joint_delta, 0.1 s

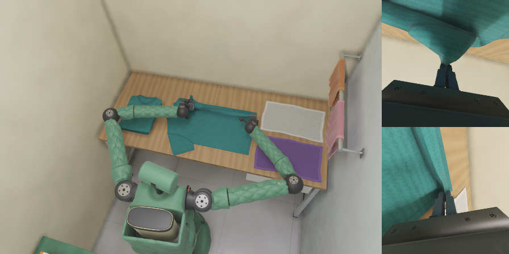R joints 116 77 -122 114 -138 47 -23, 815 -534 857, 81 -11 -57, 57 -7 82, 5. L joints 104 28 -101 110 37 -70 89, 867 -44 956, 87 -12 -47, 13 99 0, 4. Torso joints 460. Base. Camera -448 -414 2698, 52 16 -84, 15 -98 -10

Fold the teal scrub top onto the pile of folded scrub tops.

R500500500500500500500502 L489506490527462489529497
